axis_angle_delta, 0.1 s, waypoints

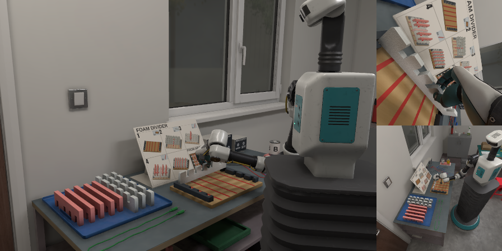R 376 -461 93, -17 -46 -87, 81 -57 14, 9, tips 15 35 124, 21 60 125, 4 59 124, -10 40 67, -21 39 59. Base. Camera 294 967 568, 12 -97 -19, -99 -12 1

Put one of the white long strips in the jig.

position: -0.2 -0.1 -1.6; rotation: 0.70 -0.71 -0.01 2.8; gripper: 0.0; thumb: 0.1 0.8 -0.2; index: 0.0 -0.3 -0.1; middle: 0.0 -0.3 -0.1; ring: 0.0 0.0 0.0; little: 0.0 0.0 0.0
base: 0.0 0.0 0.0
